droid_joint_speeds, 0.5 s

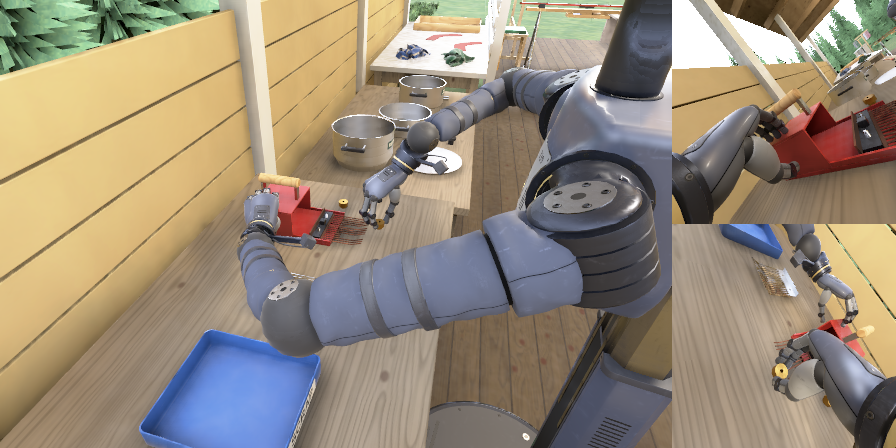R joints 61 68 -85 128 57 -42 16, 413 -176 52, 2 2 -100, 64 77 3, 18, tips 15 30 124, 24 63 126, 6 63 125, -10 43 56, -22 42 51. L joints 64 21 -91 65 22 19 46, 650 -67 67, 35 -63 -69, -32 61 -72, 48, tips 15 -15 124, 21 -78 125, 4 -79 125, -12 -79 122, -28 -81 109. Torso joints 736. Base. Camera 157 630 628, 35 -74 -57, -91 -42 0

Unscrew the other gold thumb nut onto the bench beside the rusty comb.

[-0.05, 0.01, -0.04, -0.01, 0.01, 0.08, -0.12, 0.96, 0.000, 0.000, 0.000, 0.000, 0.000, 0.000, 0.000, 0.000, 0.000, 0.000, 0.000, 0.000, 0.000, 0.000, 0.000, 0.00, 0.00, 0.00, 0.00, 0.00, 0.00, 0.00, 0.66, 0.000, 0.000, 0.000, 0.002, -0.001, 0.000, 0.001, 0.000, 0.002, 0.000, 0.000, 0.000, 0.000, 0.000, 0.000, 0.000, 0.000, 0.000, 0.000]
